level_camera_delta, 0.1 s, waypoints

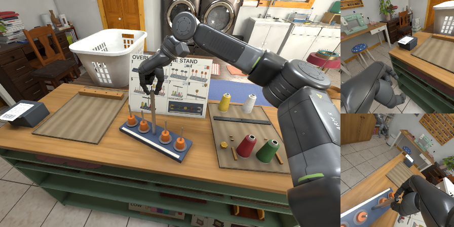R -55 283 442, 0 100 0, -100 0 -3, 5, tips 15 31 125, 16 60 126, 7 44 72, -10 41 64, -22 40 58. L -523 405 169, 29 88 37, 79 0 -62, 26, tips 15 -19 124, 15 -75 126, 7 -43 74, -10 -41 66, -21 -39 60. Base. Head -22 36. Camera 1337, 2 66 75, 100 -3 0

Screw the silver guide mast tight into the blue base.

R500499499501500500503t502498500i500503500m500500500r500500500l500500500 L500500500500499500501t500500500i500500500m500500499r500500500l500500500 B500500500
